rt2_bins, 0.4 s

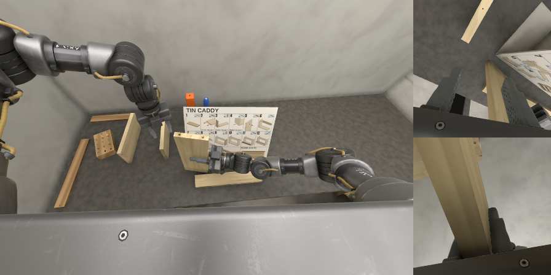R 395 46 167, 17 98 1, -98 17 0, 18. L 467 167 253, -7 -6 -100, 38 -93 3, 54. Base. Camera 118 -2 764, 53 -2 -85, -3 -100 0

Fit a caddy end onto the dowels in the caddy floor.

0 128 128 128 128 128 128 254 147 153 66 138 118 73 130 128 128 128
